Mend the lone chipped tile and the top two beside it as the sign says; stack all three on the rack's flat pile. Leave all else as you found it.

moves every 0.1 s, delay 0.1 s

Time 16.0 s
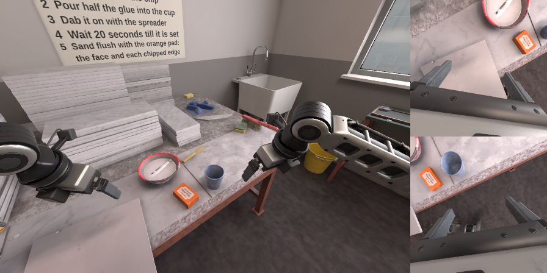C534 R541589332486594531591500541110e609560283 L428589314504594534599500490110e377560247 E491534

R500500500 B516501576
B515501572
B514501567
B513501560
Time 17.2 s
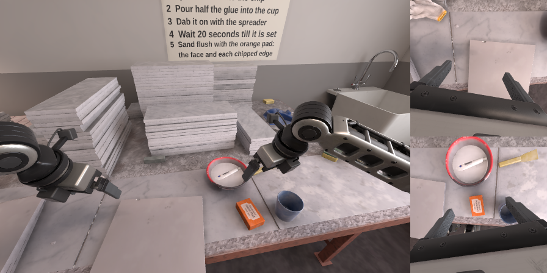C534 R541589332486594531591500541110e609560283 L429589314504594534599500490110e378560247 E491534

hold
hold
R506506513501512500488
R512512527503524500476
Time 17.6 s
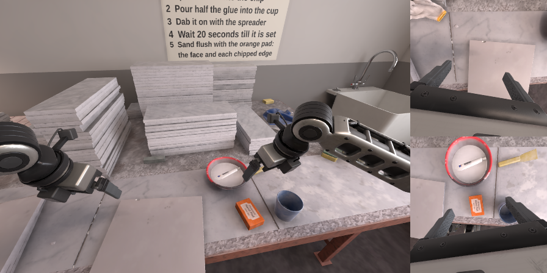C534 R541589332486594531591500541110e609560282 L429589314504594534599500490110e378560247 E491534

R514516532504529500500
R515515531504529500488
R515515531503529500500
R515515531503528500491
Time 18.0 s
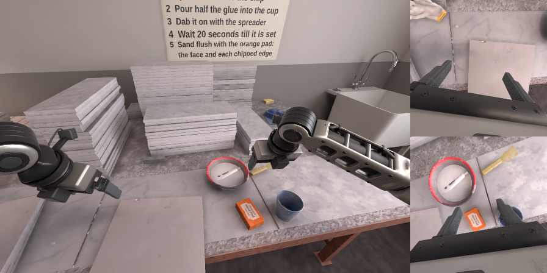C534 R547594344500592539600499503074e605564285 L429589314504594534599500490110e378560247 E491534

R515514530504528499500
R515514529504529498495
R515514529503529498500
R515514530503528498495
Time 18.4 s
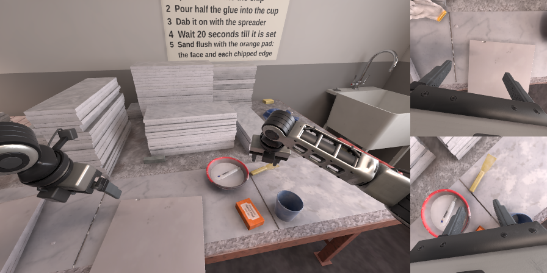C534 R553601357518590539592499461060e597568290 L429589314504594534599500490110e378560247 E491534

R514514529504528498500
R514514528504529498495
R514514528503529498500
R513513526502526498500
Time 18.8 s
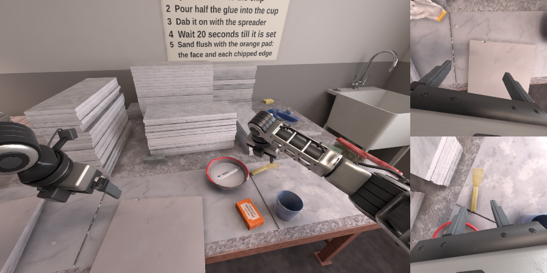C534 R560607370536588531567499426050e585570297 L429589314504594534599500490110e378560247 E491534

R508508516502516499500
R503502506
hold
hold
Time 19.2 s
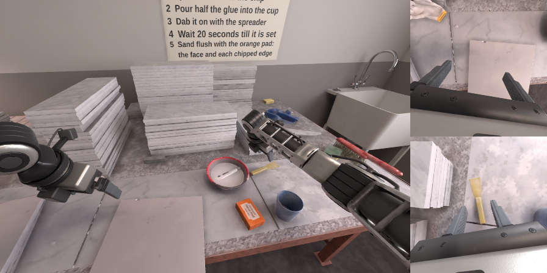C535 R563611377544587523546500411050e575569302 L429589314504594534599500490110e378560247 E491534

R500517503500500500500e497502500
R501535505e492506500
R501541505500501500500
R501537504
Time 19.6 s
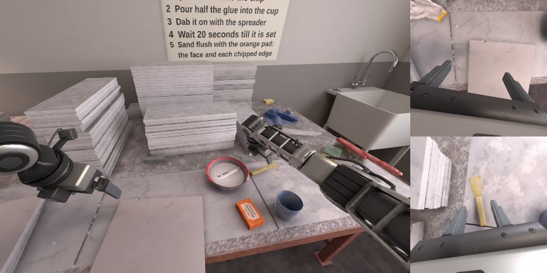C534 R564618378544587523546500411050e574570302 L429589314504594534599500490110e378560247 E491534

R500532502
R500526501
R500515500
hold
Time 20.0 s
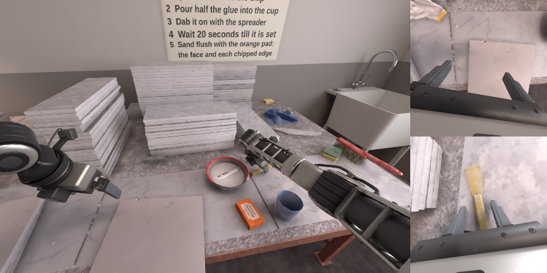C534 R564632379544587523545500411050e569574301 L429589314504594534599500490110e378560247 E491534

hold
hold
R500500500500500500460
R500500500500500500460
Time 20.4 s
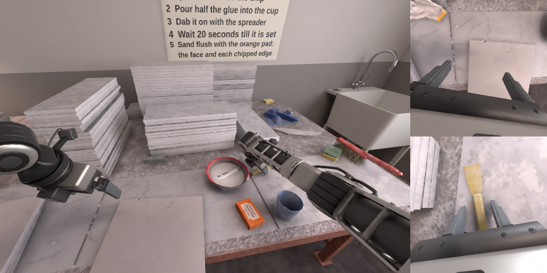C534 R564633379544587523545500411044e568574301 L429589314504594534599500490110e378560247 E491534

R500500500500500500471
hold
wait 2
R500484500
R500466500
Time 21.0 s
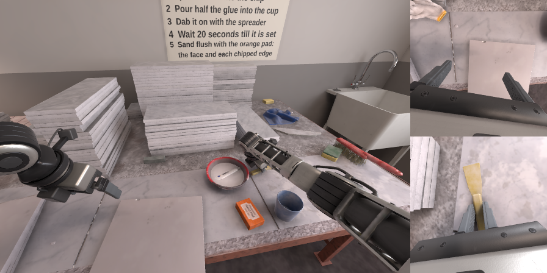C534 R564633379544587523545500411018e568574301 L429589314504594534599500490110e378560247 E491534

R500449501
R499442499
R495441497498500502500e510478507
R489448492496499504500e506479508
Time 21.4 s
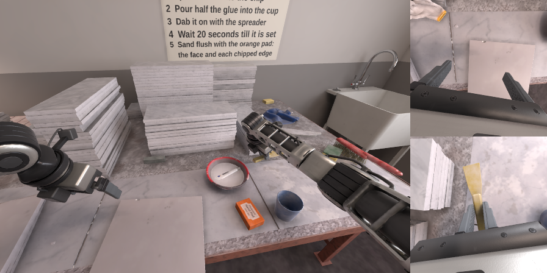C534 R563611379544587523546501411018e573569303 L429589314504594534599500490110e378560247 E491534

R477461485494497509500
R465474478491496514500
R453487470487495518500e494499502
R444496464485493522500e497498502
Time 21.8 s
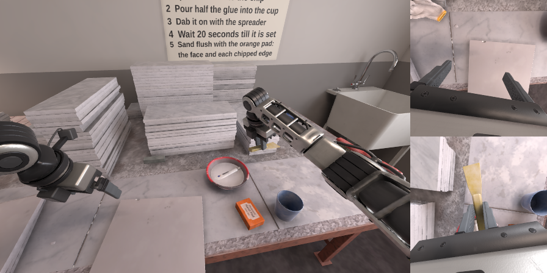C534 R552595371528595515550499413018e575563305 L429589314504594534599500490110e378560247 E491534

R440500461484493524500e501495501
R440501461484493525500e503494501
R443504463485493523500e502496501
R450509467487494520500e502499500
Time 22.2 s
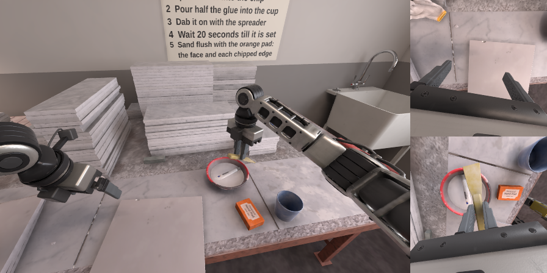C534 R527595355494600494560499420018e575562306 L429589314504594534599500490110e378560247 E491534

R469520480492497513500e501507497
R489531493e501513495
R498532499
R500523500
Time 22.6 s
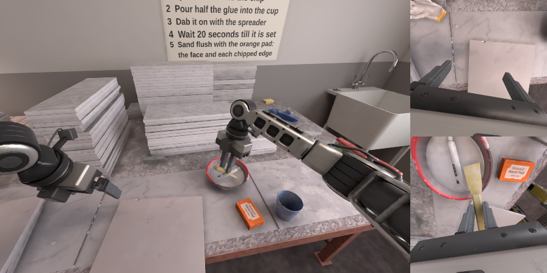C534 R516604348480597484563500422018e575564304 L429589314504594534599500490110e378560247 E491534

R500512500500500500500
hold
hold
R500498500
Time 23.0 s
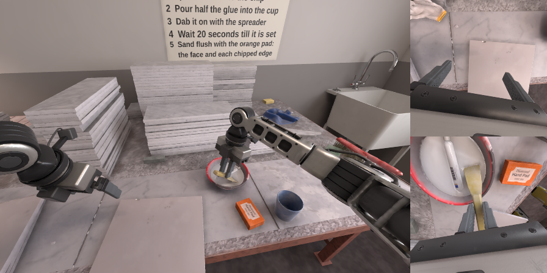C534 R516609348480597484563500422018e575566303 L429588314504594534599500490110e378560247 E491534

R500485500
R500472500
R500465500
R500467500e501482506
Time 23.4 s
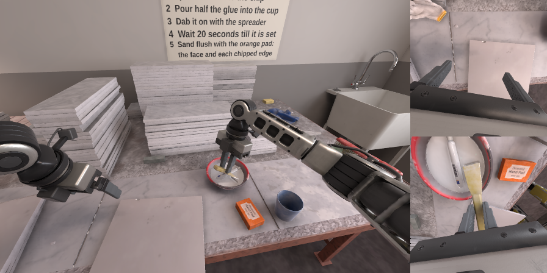C534 R516601348480597484563500422018e575564304 L429588314504594534599500490110e378560247 E491534

R500479500e502486504
Re501494502
hold
hold
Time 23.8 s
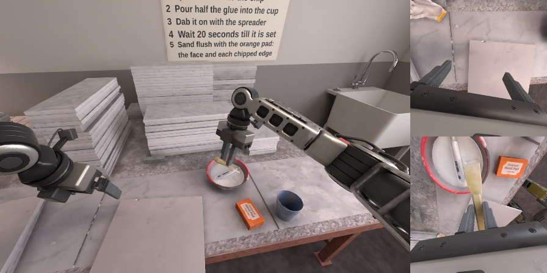C534 R516594348480597484563500422018e575559306 L429589314504594534599500490110e378560247 E491534

R506499497505488498500
R511499494510475497500
R513498493512470496500
R513498493511471496500
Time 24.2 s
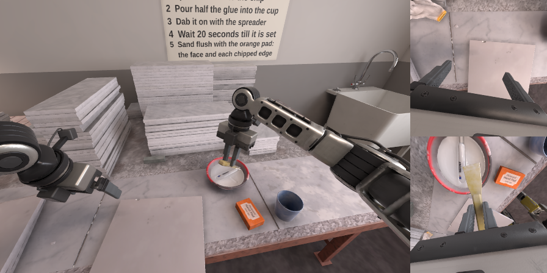C534 R519593346486598489579505439018e578559306 L429589314504594534599500490110e378560247 E491534

R513498494511471495500
R512498494512470496500
R513497493512470496500
R514497492511471496500
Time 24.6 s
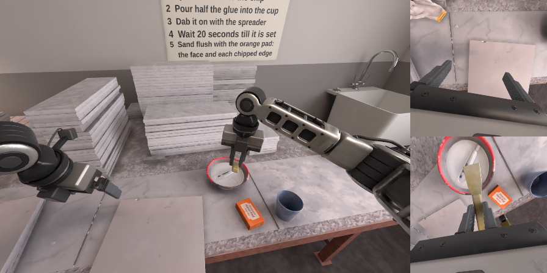C534 R525592343494600503598506481018e584557303 L429589314504594534599500490110e378560247 E491534

R516496490511472497500
R519495487511472498500e531493482
R528493479511473499500e543489471
R533492474510476500500
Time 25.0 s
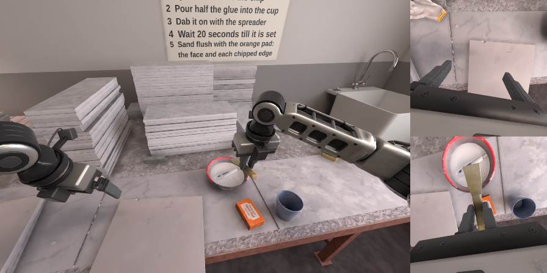C535 R532591338494598518597502523018e595556297 L429589314504594534599500490110e378560247 E491534

R523495481505486501500
R508498493501495501500
hold
hold
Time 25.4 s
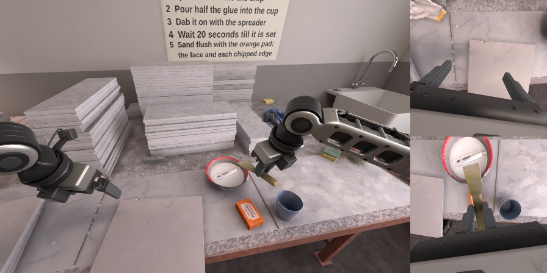C534 R540589332489597524591500541018e609552286 L429589314504594534599500490110e378560247 E491534

hold
B495500505
B486500514
B475499524
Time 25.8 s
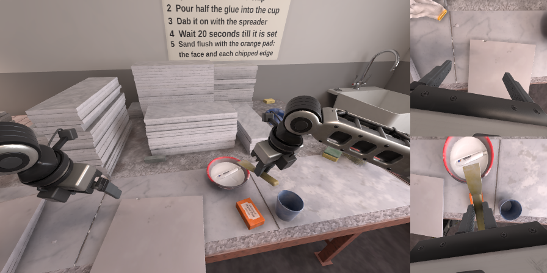C535 R540589332489597523592500540018e609552286 L429589314504594534599500490110e378560248 E491534

R499499498 B465499533
R499499499 B457499542
L499500499 B449498550
B443497556
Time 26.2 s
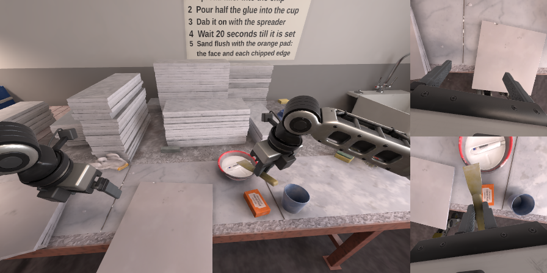C535 R540589332489597523592500540018e609552287 L429589314504594534599500490110e378560252 E491534

L500499498 B438496561
R500500500501499500500 B434496564
B432496566
R500500499500500500500 B432496567
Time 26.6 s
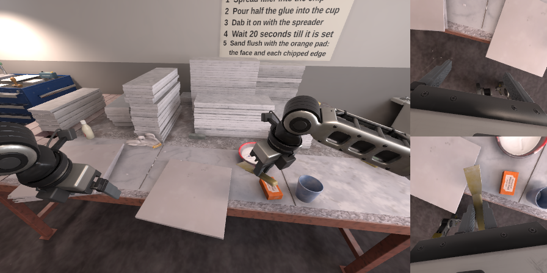C535 R540589332489597524591500541018e609552288 L428589314504594534599500490110e378560253 E491534

B433496567
B435496564
B439496560
B445497555
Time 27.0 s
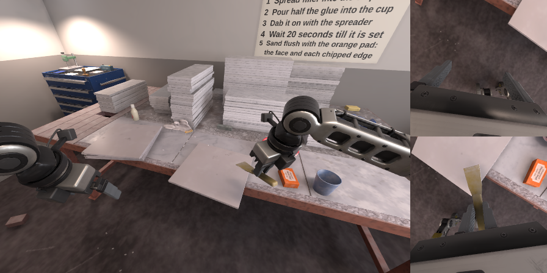C534 R540589332490597524591500541018e609552288 L429589314504594534599500490110e378560253 E491534

B452498548
B459498540
B468499531
R501500501 L501500501 B478500522
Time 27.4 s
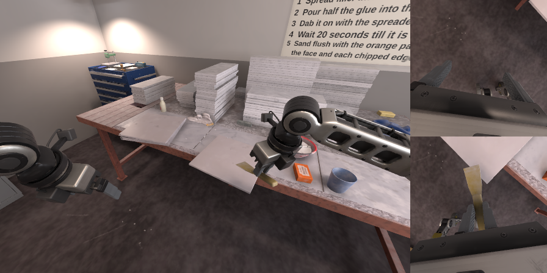C534 R540589332490597524591500541018e609552288 L429589314504594534599500490110e378560250 E491534

B488500512
R501501501 L501501503 B498500507
B509500511
B520500523
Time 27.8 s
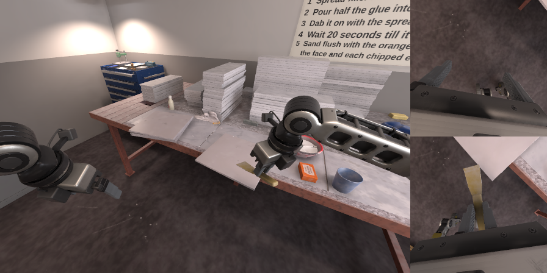C534 R540589332489597524591500541018e608552286 L429589314504594535599500490110e378560248 E491534

L498501501 B531501537
R498500502 L498501500 B540502549
B548503559
L499501500 B554503567
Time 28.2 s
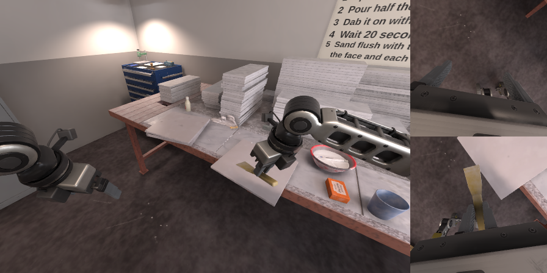C534 R540589332489597524591500541018e610552282 L428589314504594534599500490110e378560247 E491534

B558504573
B561504576
R499500500 B561505576
B560504573
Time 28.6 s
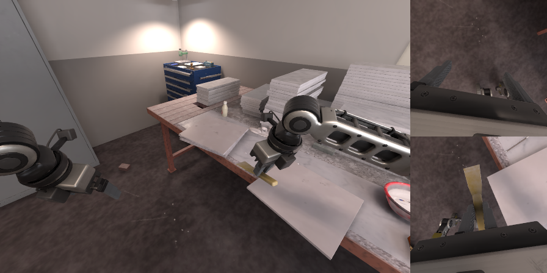C534 R540589332489597524591500541018e610552280 L428589314504594534599500490110e379560247 E491534

B556504569
B550503562
B543502553
B534501542
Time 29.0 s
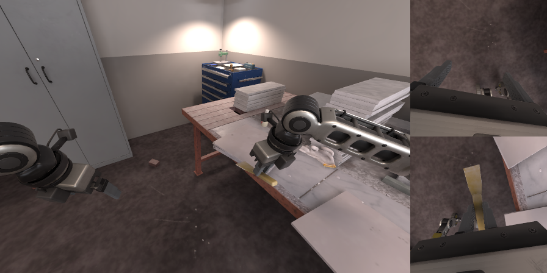C535 R540589332490597523591500541018e610552282 L428589314504594534599500490110e379560247 E491534

R501500499 B524501530
L501499499 B513501517
R502499498 L501499500 B506500503
B510500488
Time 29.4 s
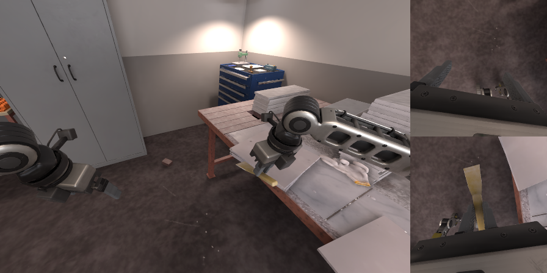C535 R540589332490597523591500541018e608552286 L429589314504594534599500490110e378560247 E491534

B522499474
L501501502 B535499462
R500502502 B546498451
B555497441
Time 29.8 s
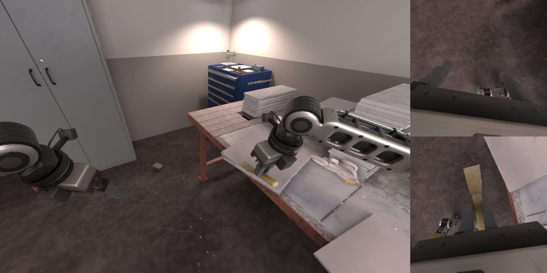C534 R540589332489597524591500541018e608552286 L429589314504594534599500490110e378560243 E491534

R501500500500501500500 L501500501 B561496434
B564496431
B565496430
L500500500 B563496432
